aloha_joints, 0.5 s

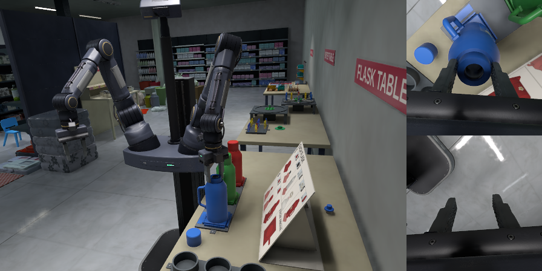R joints -38 20 -45 111 -7 53 -56, 404 -247 307, 0 0 -100, 82 -57 0, 53. L joints 24 13 3 134 -40 32 -120, 287 309 206, 0 0 -100, -74 67 0, 49. Torso joints 585. Base. Camera 1211 600 690, -90 -32 -30, -32 95 -6
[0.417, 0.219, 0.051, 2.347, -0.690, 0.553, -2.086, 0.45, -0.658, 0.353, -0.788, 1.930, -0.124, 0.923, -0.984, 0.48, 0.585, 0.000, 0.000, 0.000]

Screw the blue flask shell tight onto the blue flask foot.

[0.411, 0.217, 0.045, 2.349, -0.672, 0.556, -2.042, 0.35, -0.659, 0.351, -0.789, 1.932, -0.126, 0.922, -0.983, 0.48, 0.585, 0.000, 0.000, 0.000]
